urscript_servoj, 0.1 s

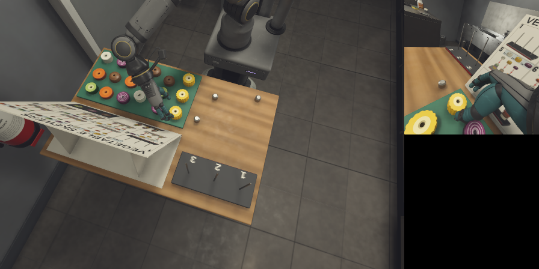R joints 29 31 -4 87 49 69 -74, 498 -117 72, -18 35 -92, 89 46 0, 58, tips 13 4 105, 18 74 106, 3 75 105. Torso joints 448. Base. Camera 771 81 690, -33 -10 -94, -32 95 1
servoj([0.5029, 0.5387, -0.0783, 1.5256, 0.8629, 1.2023, -1.2849])
rq_move(72)
set_thumb([0.013, 0.004, 0.105])
set_index([0.018, 0.074, 0.106])
set_middle([0.003, 0.075, 0.105])
set_torso([0.448])
set_base([0.000, 0.000, 0.0000])

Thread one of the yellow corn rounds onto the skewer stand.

servoj([0.5077, 0.5454, -0.0793, 1.5219, 0.8637, 1.1990, -1.2930])
set_middle([0.004, 0.075, 0.105])
